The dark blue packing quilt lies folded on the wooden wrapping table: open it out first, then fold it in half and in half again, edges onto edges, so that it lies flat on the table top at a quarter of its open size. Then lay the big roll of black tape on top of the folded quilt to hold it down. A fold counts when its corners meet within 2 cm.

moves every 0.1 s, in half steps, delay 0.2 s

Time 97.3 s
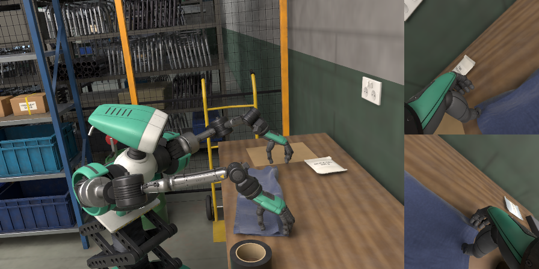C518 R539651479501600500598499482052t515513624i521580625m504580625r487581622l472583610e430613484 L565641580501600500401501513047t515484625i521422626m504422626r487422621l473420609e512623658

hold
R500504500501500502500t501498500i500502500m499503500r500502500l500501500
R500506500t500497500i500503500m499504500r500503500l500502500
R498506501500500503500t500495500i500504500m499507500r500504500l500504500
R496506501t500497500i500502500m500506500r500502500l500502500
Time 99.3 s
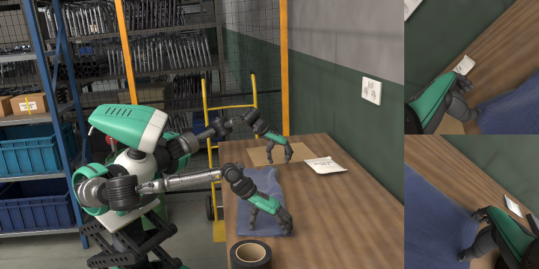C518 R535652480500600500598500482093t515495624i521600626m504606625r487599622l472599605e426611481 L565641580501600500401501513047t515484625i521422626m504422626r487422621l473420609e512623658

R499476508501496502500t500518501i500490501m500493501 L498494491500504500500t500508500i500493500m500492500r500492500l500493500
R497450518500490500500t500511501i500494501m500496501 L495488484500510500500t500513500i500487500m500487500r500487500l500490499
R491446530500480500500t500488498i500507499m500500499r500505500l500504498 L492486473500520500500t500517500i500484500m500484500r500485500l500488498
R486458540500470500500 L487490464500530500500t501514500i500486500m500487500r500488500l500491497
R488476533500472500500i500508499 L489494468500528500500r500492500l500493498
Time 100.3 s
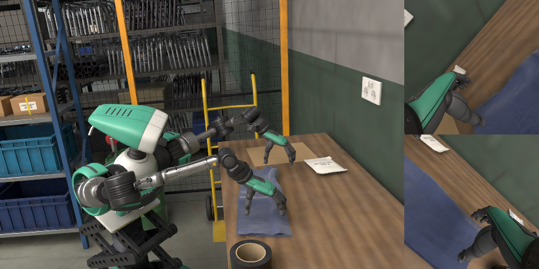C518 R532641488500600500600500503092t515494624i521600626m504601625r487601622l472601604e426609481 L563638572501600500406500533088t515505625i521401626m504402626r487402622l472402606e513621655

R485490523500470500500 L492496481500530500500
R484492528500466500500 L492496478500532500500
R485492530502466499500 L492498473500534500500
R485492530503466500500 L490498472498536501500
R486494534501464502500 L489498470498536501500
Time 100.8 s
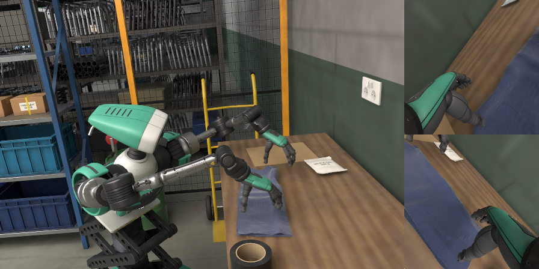C518 R530639492500600499597500523092t515494624i521600626m504601625r487601622l472600605e425611480 L562638568501600500414500551088t515505625i521401626m504402626r487401622l472401605e513622655

R486496537500464500500 L489498470500534500500
R489496537500464500500e509504508 L491500469500534500500
R489498537501464502500e516500513 L489498468497534500500
R490498539501466502500 L488498466497536500500
R490500539500466500500 L490500465500536500500e508490478
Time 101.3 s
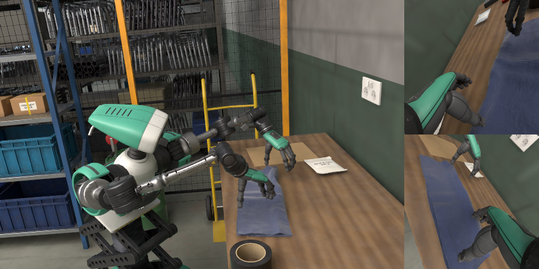C518 R526637501501600500584499554092t515494624i521600626m504601625r487601622l472600605e427613480 L559637560500600500436500577088t515505625i521401626m504402626r487401622l472401605e515621652

R491498540502464499500 L488500463500534500500
R491498540503464500500 L488500463500534500500
R492504545501466502500 L487504462500534500500
R495508548500466500500 L487506459498534501500
R496508549500466500500 L486508457498534501500
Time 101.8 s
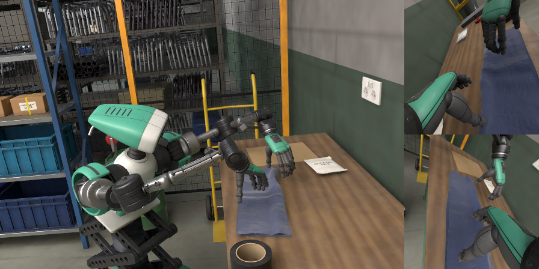C518 R523637512501600501562499579092t515494624i521600626m504601625r487601622l472600605e432615484 L556637550500600500464500593088t515505625i521401626m504402626r487401622l472401605e518619645

R499510550500464500500 L484510454500536500500
R500514554500464500500 L484512451500536500500
R501516556501466502500e528498544 L484516451500534500500
R502514550501470502500e525492544 L485514456500530500500e505496455
R501510540500476500500e520496538 L488510463500524500500
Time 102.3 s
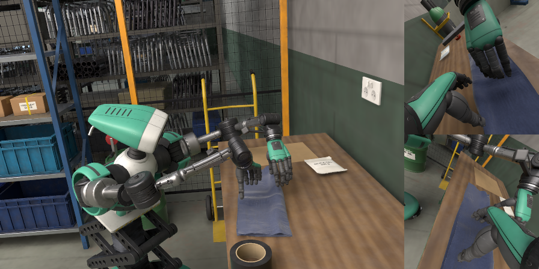C518 R523640526501600500533499594092t515494624i521600626m504601625r487601622l472600605e440617493 L552640538500600500497500600088t515505625i521401626m504402626r487401622l472401605e522619634

R500506523500486500500 L492504478499514498500
hold
R498500501
hold
hold
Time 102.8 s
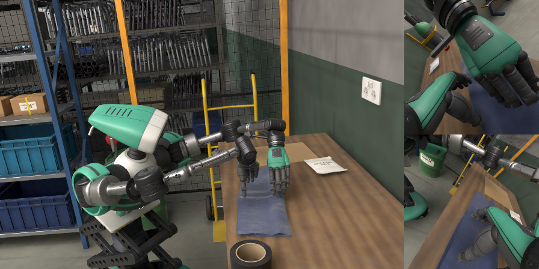C518 R523643534500600501515499599092t515494624i521600626m504601625r487601622l472600605e444617501 L550643530500600499516500599088t515505625i521401626m504402626r487401622l472401605e523619626

R502508499 L500508500
R503516500499500498500 L500520500
R503522500 L500528500501500502500
R504524499 L500530500
R504522499 L500528500
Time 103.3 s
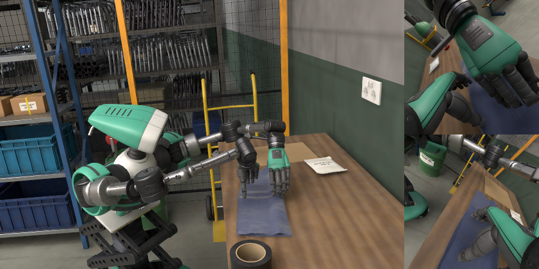C518 R524645534500600500515500599092t515494624i521600626m504601625r487601622l472600605e444617500 L550645530500600499515501599088t515505625i521401626m504402626r487401622l472401605e523620626

R503518500500498500500 L500524500
R501510502 L500512500t500497500i500501500r500504500l500503502
Lt500493501i500503501m500502500r500505500
Lt500491502i500504501
Lt500494501m500502500r500503500l500502501
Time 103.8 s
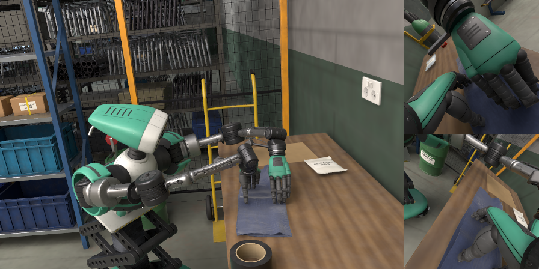C518 R525650534500600500515500599092t515494624i521600626m504601625r487601622l472600605e445620500 L550651530500600500515500599087t516504625i521402626m504402626r487402622l472402606e523622627

Lt499498500i500501500
hold
R500500500 L500502500t500502500
R500506500 L500506500t500503500i500498500m500499500r500498500l500498499
R498512501 L498508501498498501500t500506499i500497499m500498500r500495500l500496498
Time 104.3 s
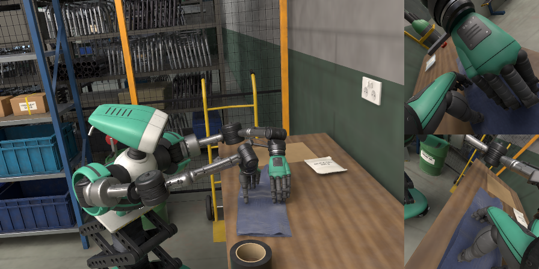C518 R525650534500600500515500599092t515494624i521600626m504601625r487601622l472600605e445620500 L550651530500600500515500599078t515498626i521405627m504404626r487407622l472406607e523622627

R498514501 L498510501t500506499i500497499m500497500r500493500l500495498
R500512500 L500512500500500500500t500506499
R500514500 L500512500t500505499m500497500
R502516499 L501514502
Rm500499501 L501516502t501504499m501496500
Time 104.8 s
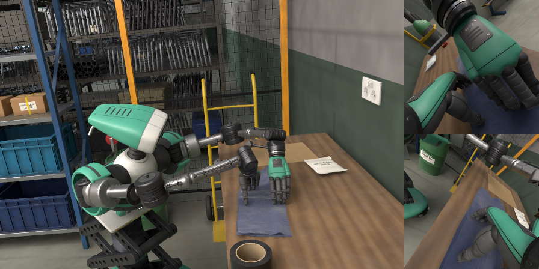C518 R524652534501600500515500599092t515494624i521600626m504601625r487601622l472600605e444621499 L550652530500600499514501599085t515503625i521402626m504403625r487402622l473404606e523623628

R502516499 L503518500t501504499
Lm501495500
Ri501500499m500499501 Lt502504499
hold
Rt502501500 L503518503t502504499m501494500
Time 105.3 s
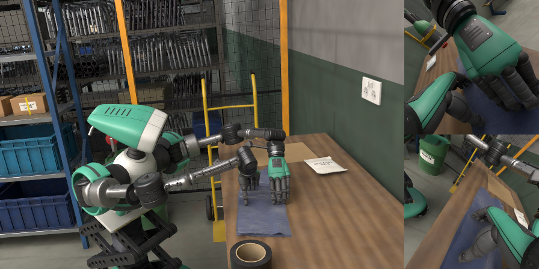C518 R524652535501600501515499599093t514493624i520600626m504601625r487601622l472600605e444622499 L550652530500600498514502599087t514505625i521401625m504403625r487400622l472401605e523623628

Rt502501501
Lm501494500
Rt503502501i501498501m500498501r500499500 L503518500t503505499
Rt503502501
R503518497500500503500t502503500i500495500m500496500r500497500l500497501 Lt502499500i500504500m500500501r500504500l500502501
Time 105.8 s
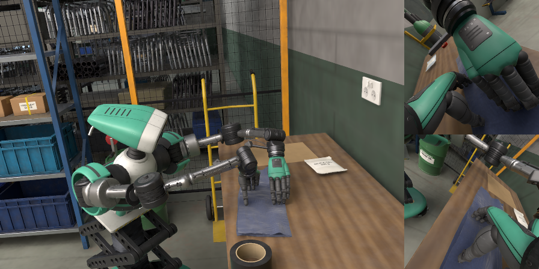C518 R524652535501600501515499599093t514493624i521601625m504600625r487601622l472600605e444622499 L550652530500600498514502599088t514504624i521401625m504402625r487400622l472401605e523623628

Rt501504500i500496500r500497500 Lt501494501i500504501m500502501r500507500l500505502
R502516496t501503500l500498501 L503520500t501484502i500508502m500505501r500507500
Lt501477501i500510501m500508500
L503520500t501480501i500509501m500507500r500502500
R503518495 Lr500502500l500501501
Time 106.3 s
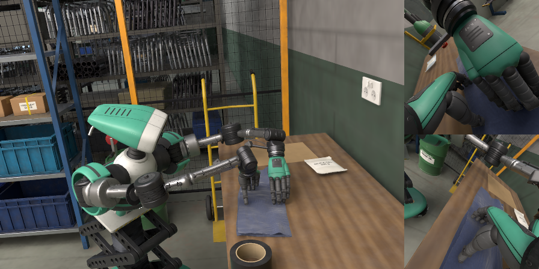C518 R524652535501600501515499599089t514494624i521598625m504598624r487597622l472597606e444622499 L550652530500600498515502599084t514502625i521404626m504403625r487406622l473406607e523624628

Rt502505501i499493501m500496501r500496500l500496502 Lt502492500i500504500m500503500r500504500l500504502
Rt502517503i499487501m500493501r500491500l500493503 L504520499t502498499i500503499m500502500r500505500
Rt502526503i499483501m500490501 Li500502499r500503500
Rt502529502i500483500m500491500 Lt502502500i500500499m500500501r500499500l500499500
Rt502524500m500493500r500497500l500497501 Lt502506500i500498500m500498500r500496500l500496499
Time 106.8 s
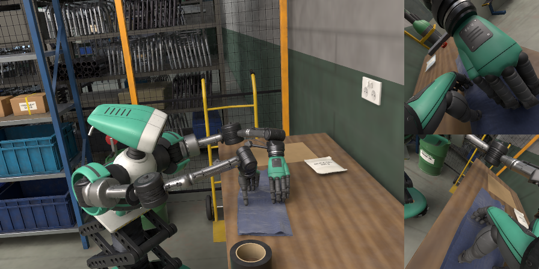C518 R524652535501600501515499599086t514494624i521594625m504596625r487593622l472594607e444622499 L550652530500600499515501599065t513490625i521410626m504410625r487411622l472409609e523623628

R504520499501500502500t502516499m500496500r500496500l500495500 Lt501508500i500497500m500496500r500495500l500495498
Rt502507499i500497500m500497500r500494500l500494500 Lt502508500i500497500
R504518499t502502499m500497500r500493500l500493500 Lt502508500i500497500m500497501
Rt502500499i500498500m500496500r500492500l500494500 Lm500498501
R504516499t502500499i500498500r500493500l500494500 L504520502t502505500i500498500m500498501
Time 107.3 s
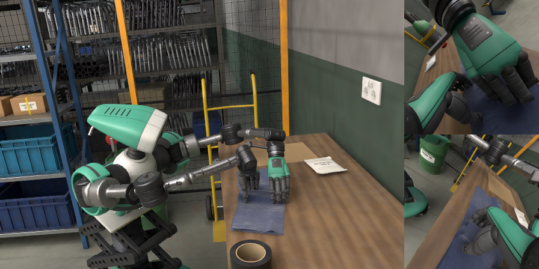C518 R524652534501600499515500599055t514513626i521580625m504585625r487585622l473585609e444621499 L549652530500600499515501599072t514496625i521409625m504408625r487408622l473408608e523623628

Rm500497500 Lt501499500i500502500m500502501r500502500l499500500
Rt501499500i500503500m500501500r500502500l500502501 Lt501493500i500503500r500505500l500503501
Rt501495500i500509500m500506500r500510500l500510500 Lt501482500i500508500m500505500
Rt501493500i500512500m500509500r500513500l500513499 Lt502472499i500514500m500508500r500504500l500502500
Rt501492500i500512500m500508500l500508499 Lm500509500r500504500l499501500
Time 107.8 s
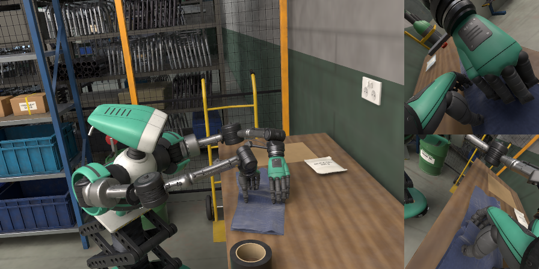C518 R524652535501600501515499599055t514510624i521578625m504582625r487578622l473579609e444622499 L550652530500600498515502599076t514499624i521408626m504408625r487409622l473410609e523624628

Rt501493500i500510500m500506500r500505500 Lt502484499i500510500m500508500r500507500l499504499
Rt501494500m501505501l500502499 L504522499i500509499m500508500r500511500l499508499
R503516497i500504500 Lt501500500m500508500r500512500l499510499
Rt501501500i500500501m501501501r500497500l500499500 Lt500501500m500505500r500508500l499504500
R503518497t501511500i500494500m500497500r500495500l500497500 Lt500506500i500500501m500499500r500499500l500498501
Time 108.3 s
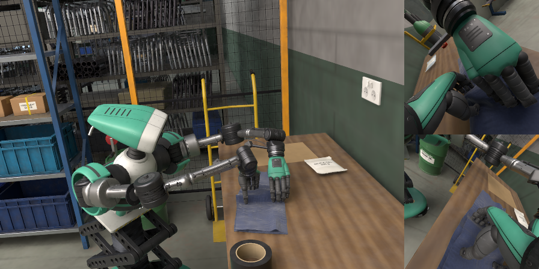C518 R524652535501600501515499599074t515503624i521592625m504591625r487591622l472591609e444622499 L550652530500600498515502599041t515476624i521420625m504419625r487419622l473419610e523624628

Rt501521500i500489501m500494500 Lt500513501i500493501m500492501r500490500l501493501
Rt502530498i500484500m500491500 Lt500517501i500490501m500489501r500487500l501488499
R504520499i500486500m500492500r500497500l499501499 Lt500516501i500489500m500490501r500490500
Rt501515498m500493500r500494500l499498499 L504522499t501514500i500491500m500492500
Rt500504499i500490499m500493500r500490500l499494499 Lt501512500i500492499
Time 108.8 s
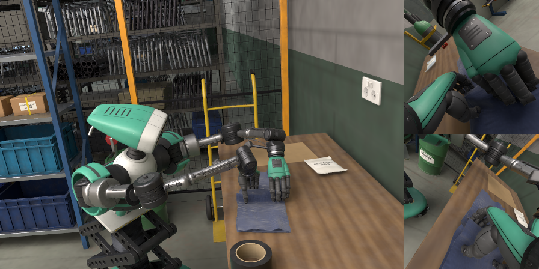C518 R524652534501600501515499599057t515514624i521586626m504587625r487586622l474584611e444622498 L549652530500600498515502599050t514484624i521419626m504418625r487417622l473416610e523624628

R503518495t500498501i500492500m500494500r500490500l499492498 Lt502509500
Rt500497501i500494500l499497499 Lt501499500i500501500m500503500r500503500l500502500
Rt500492501i500499500m500499500r500500499l500502500 Lt501491500i500505500m500502500r500505500l500505500
Rt500485501i500505500m500505500r500507500l500509500 Lt502480499i500511500m500504500
Rt500482501i500507500m500507500r500510500l500510500 Lt502471497i500515500m500506500
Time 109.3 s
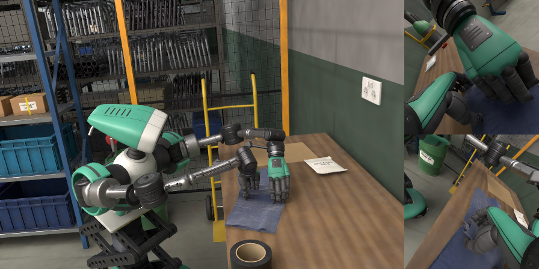C518 R524652535501600502515498599036t515527623i521578625m504578625r487575622l473576609e444622498 L549652530500600499515501599071t514496624i521410625m504411625r487413622l473411609e523624628

Rt500482501i500508500m500507500 L504522502t503473497i500515500m500507500r500503500l500502500
R505518496t500484501i500507500m500506500 Lt502485498m500506500r500506500l500505500
Rt500486501i500505501m500504501 Lt500498500i500510499m500506500r500509500l500509500
Rt500489501m500503501 Lt499504501m500505500r500509500l500509500
Rt500492500 Lt499506502i500506500
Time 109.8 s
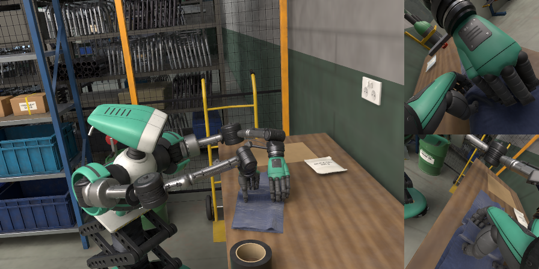C518 R524652534501600501515499599055t515514624i521584625m504584625r487585622l472587609e444622499 L549652529500600498515502599035t516470622i521420625m504419624r487418622l473417609e523624628

Rt501494500i501503500 L507522502t499506502i500504501r500504500l500503500
Rt501508500i500498500m500498500r500496500l500496500 Lt499506502m500500501r500503500l500502500
Rt501520499i500492499m500495499 Lm500500501l500502500
Rt502531497i500487499m500493499 Lm500501501r500502500l500502500
Ri500487499m500493499r500498500l500499500 Lr500502500l500502500
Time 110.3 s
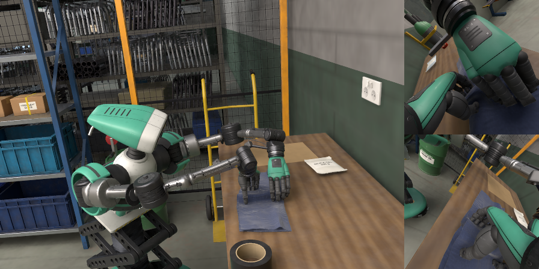C518 R524652535501600501515499599069t515503624i521587626m504586625r487585622l472586610e444622499 L549652529500600497515503599032t516472623i521425625m504424625r487429622l473427609e523624628

R504520499t502520497i500488499m500492500r500494500l500494500 Lt500505501
Rt501506499m500492500r500490500l500490500 Lt500508501i500499500m500498500r500497500l500497500
Rt500499501i500493500r500490500l500490500 L505522503t500513501i500495500m500495500r500490500l500492500
Rt499495502r500492500l500493500 Lt500514501i500493500m500494500r500489500l500487500
Rt499494502i500499501m500497501l500495500 Lt500514501i500493500m499494500r500490500
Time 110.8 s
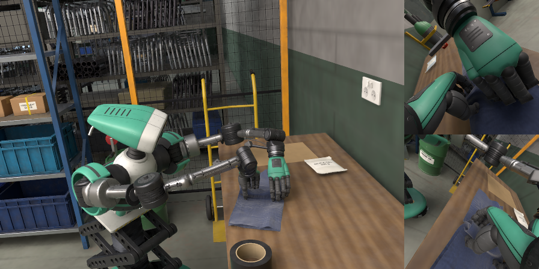C518 R524652535501600501515498599028t516532622i521574624m504575624r487576622l472578610e444622499 L549652529500600497515503599033t515474623i521426626m504425625r487430622l473429609e523624628

R503520495r500496499l500496500 Lt500513501i500493500m499495500
Rt499494502r500496499 Lt500512500
Rm500498500l500498500 Lt500511500i500496500
Ri501499500r500497500 Lt500510500
R505520493l500498500 Li501497500m500499501
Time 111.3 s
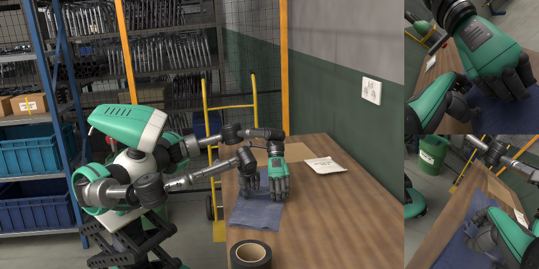C518 R524652535501600502515498599026t516530623i520571625m504572625r487569622l472569610e444622498 L549652530500600498515502599051t515484624i521419625m504418625r487418622l473416609e523624628

Rt500494501l500499500 Lt500499501i500502501m500503501r500503500l500503500
Rt499491502i500503501m500502501r500502500l500504500 Lt500492500i500503500m500501500r500505500l500505500
Rt499486502i500507501m500507501r500509500l500511500 L506524501t501481499i500508500m500504500
Rt499485502i500509501m500509501r501510500l501513500 L506524501t502472495i500513498m500506499
Rt500484501i500510500m500509500r500510499l500510499 L506522501t502474495i500514498m500507499r500503500l500502500
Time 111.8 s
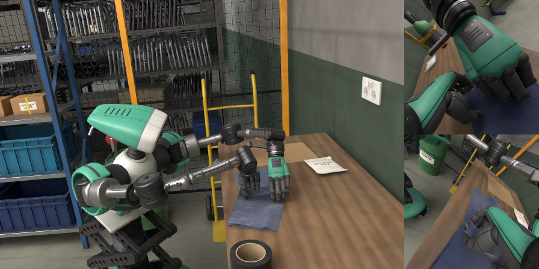C518 R524652535501600501515499599026t516529623i521570625m504571625r487568622l472568610e444622499 L549652530500600498515502599057t515490624i521419626m504418625r487420622l473419609e523624628

R505520496t500485500i500508500m500507500 L506522501t501485497m500507499r500506500l500505500
Rt500485500i500506500m500505500 Lt500499501i500508500r500508500l500508500
R505518496t500486500m500504500r500501500l500501500 Lt499505502i500505500m500502501r500507500l500507500
R503518495t500497501i500499501m500498501r500498500l500498500 L505522503t499505502i500504500m500501501
Rt501508500i500497500m500499500r500495500l500495500 Lt499507502i500501501m500499501r500500499l500499500
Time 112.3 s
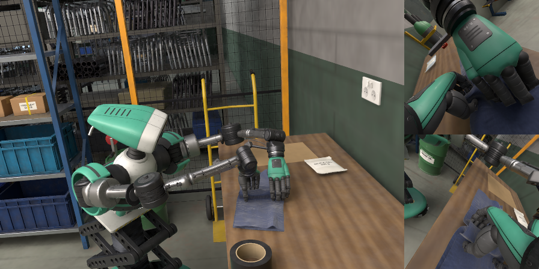C518 R524652535501600501515499599049t515516624i521580625m504580625r487580621l472582609e444622499 L549652529500600498515502599022t516465621i521429624m504427624r487427622l473425609e523624628

R503520497t501519499i500493500m500496500 Lt499511502i500497501m500497501r500495499l500494500
Rt502527496i500488499m500494499 Lt499514502i500495501m500496501r500493500l500492500
Rt502526495i500488499m500494499 Lt499513502i501494501m500496501
Rt502515496i500490498m500494499r500496500l500497500 Lt500513502i501494501m500496501
Rt500503500i500494500m500495500r500494500l500494500 Lt500513502i501494501m500496501
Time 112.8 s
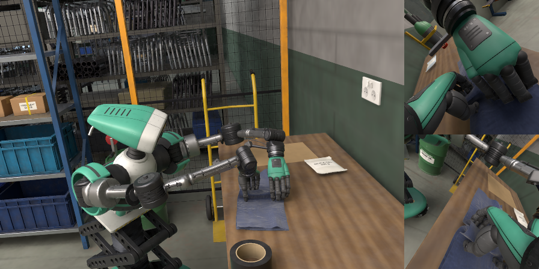C518 R524652535501600501515499599037t515525623i521576625m504577625r487575621l472577609e444622498 L549652530500600497515503599030t515473623i520428625m504427625r487426621l473424609e523624628

Rt500495502i500497500r500494500l500494500 Lt500512501
R503518495t499493503i500499501m500499501r500495500l500495500 L506524501t500512500i500495500
Rt499493503m500499501r500496500l500497500 L506524501t501511500i500495500
Rt499494502i500500501 L506522501t500501500i500501500m500503500r500502500l500503500
R505520493t500492502i500502501m500501501r501500500l500501500 Lt501492500i500503500m500501500r500505500l500506500
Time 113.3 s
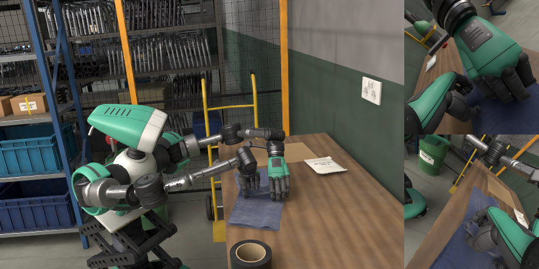C518 R524652535501600502515498599020t516535622i521569624m504571624r487570622l472571609e444622498 L549652530500600498515502599044t515483624i521425625m504423625r487424622l473421609e523624628

Rt499488502i500504501m500502501r501503500l500505500 Lt501482498i500508499m500504499
Rt499486502i501505501m500503501r500505500l500507500 Lt502473495i500513498m500506499
Rt500486502i501505501 Lt502476494i500513498m500506499r500502500l500502500
R503520495t500486502i501506501m500503501 L506522501t501487497m500505500r500504500l500504500
Rt500486502 Lt500498500i500506499m500503500r500506500l500505500
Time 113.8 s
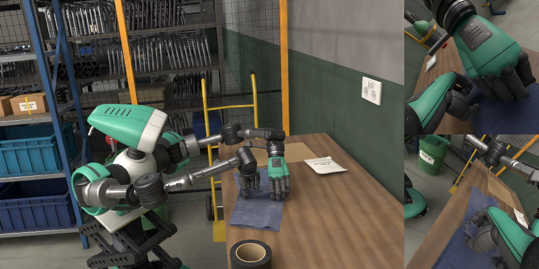C518 R524652535501600502515498599026t515530623i521570625m504572625r488572622l472574609e444622498 L549652530500600498515502599028t515471623i521429624m504427624r487428622l473427609e523624628

R505518496t500487501i500506500m500503500 Lt499502501i500504500r500506500l500505500
Rt500496501i500501500m501500500r500496500l500496500 L504522502t499503501
R505520496t501506500i500497500m500498500r500494500l500494500 Lt499505502i500501501m500500501r501501499l500499500
Rt501514498i500492499m500495499 L505524503t499509502i500498501m500498501r501497499l500496500
Rt502523495i499488498m500494499 Lt499510502i500496501m500497501r500495499l500494500
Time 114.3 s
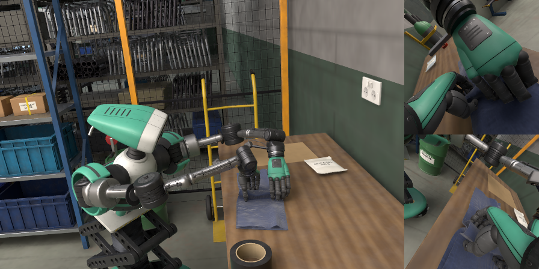C518 R524652535501600501515499599039t515520624i521574625m504575625r487574622l472576609e444622499 L549652529500600497515503599018t516466622i521433624m504432624r487433622l472433609e523624628

Rt502524493i499488497m500494498r500498500 Lt499507502i500499501m500500501r500498500l500498500
Ri500491498m500495499r500497500l500498500 L506524501t500503501i500498501m500499501r500503500l500503500
Rt501509497i500493499m500496500r500496500l500496500 L506522501t500497500i500501500m500501500r500505500l500505500
R505518496t501503500i500495500m500497500 Lt501492499i500503500m500502500r500505500
Rt501507498i500493499m500496500r501496499 Lt501487497i500506499m500503499l500502500
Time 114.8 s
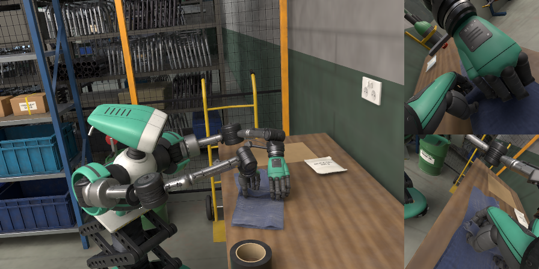C518 R524652535501600501515499599013t516539620i521565623m504568624r487569622l472570609e444622499 L549652530500600498515502599024t515471623i521433625m504431625r487431621l472429609e523624628

R503520495t501508498i500493499r501496499l501498500 Lt502481494i500510498m500505499
Rt501512496i500491498m500495499l500498500 Lt502481493i500511497m500506499r500503500l500502500
Rt501513496i500490498m500495499 Lt502482493i499511497m500506499l500502500
Rt501514495m500494499r500496500l500498500 Li499510498r500503500l500503500
Ri500489498 L506522501m500505499
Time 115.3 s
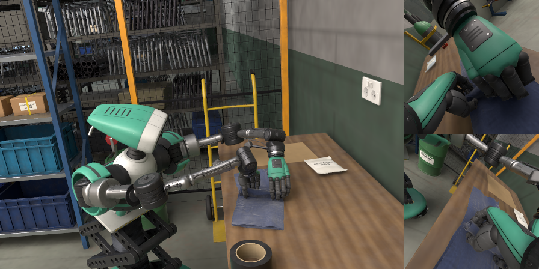C518 R524652535501600502515498599012t516539621i521565624m504567624r488566622l473566609e444622498 L549652530500600498515502599013t516463622i521436624m504434624r487435622l472433609e523624628

R505520496r500496499 Lt501486494i500508498m500506499r500502500
Rm500493498r500496499l500499500 Lt501485494i500509497l500502500
R503520495t502515494i499489497 Lm500506499r500502500
Rr500496499l500499500
hold
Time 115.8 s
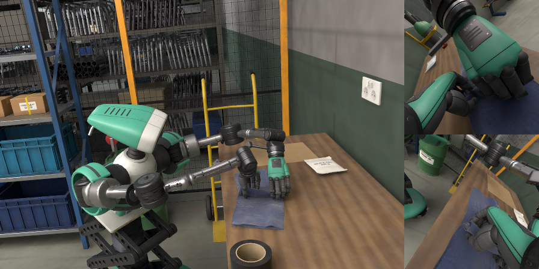C518 R524652535501600502515498599011t516539621i521564625m504566625r487565622l472564609e444622499 L549652530500600498515502599008t516460621i521439624m504435624r487438622l472437609e523624628

Lm500506499
R505518493 Lt502484494
Rt502516494
Lr500502500
Ri500488497 Li500509497l500501500
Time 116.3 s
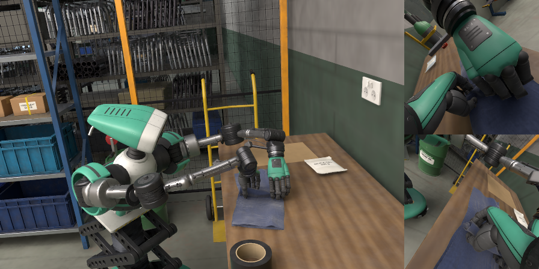C518 R524652535501600502515498599011t516539621i520564624m503566625r487564622l472563609e444622499 L549652530500600498515502599008t516460621i521439624m504436624r487439622l472438609e523624628

Rm501493498r501496499l500499500 Lm500507498
L507522502507500502500t501485494m500506499
L505518503518500501500t500493498i500505499m500504500r500499499l500498500
L507516505526500497500t499507502i500498501m500499501r500495499l500493500
Rr500496499 L507516505526500497500t499515502i500492501m500496501r500491499l500492500
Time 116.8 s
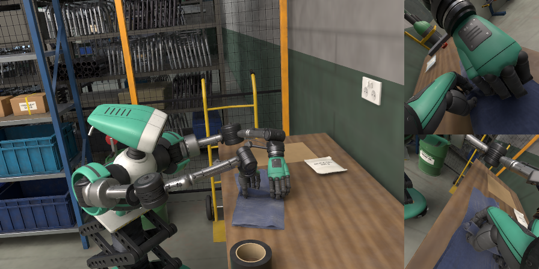C518 R524652535501600502515498599011t516539622i521564625m504565625r487564622l472562609e444622499 L549652530500600499515501599007t516459622i521439624m504436624r487439622l472439609e524624628

L505514506522498498500t498514502i500493501m500497501r500494500
L506514508t499515501i500488501m500491501r500493500l500493500
L506516508t500506501i500491502m500495502r500498500l500497500
L508516509t500507500i500486501m500490501r500494500l500493500
L508518509500500503500t500502500i501488502m500493502r500497500l500497500
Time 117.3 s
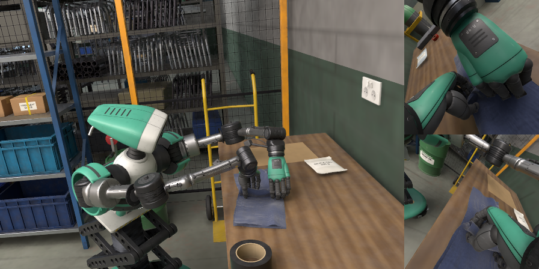C518 R524652535501600502514498599011t516539622i521563625m504565625r487564623l472562609e444622499 L550652531503599514515485598025t515474624i521435624m504432624r487431621l472430609e524620622

L506520511495500504500t500506500i501484501m500489501r500493500l500493500
L505520509490500503500t500503500m500492501r500497500l500497500
L506524508487500503500t500505500i501483500m499490501r500495500l500495500
L505524503485500504500i500485500m499492501
L504524502488500504500
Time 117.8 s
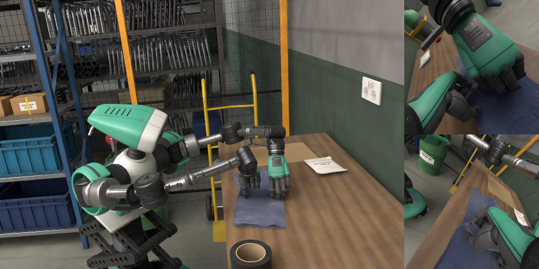C518 R524652535501600502515498599011t516538622i521563625m504565625r487564623l472562609e444622499 L550652533502599510515490598041t515481624i521426625m504423625r487425621l472422610e523622626

Rm500493498 L504524502493500503500m499498501
Lt501497500i500499500m500498501r500501500l501501500
Lt501490499i500510500m500502500
Rt502517494 Lt502481497i500516499m501505499
L505522496t503473494i500517499m501508499
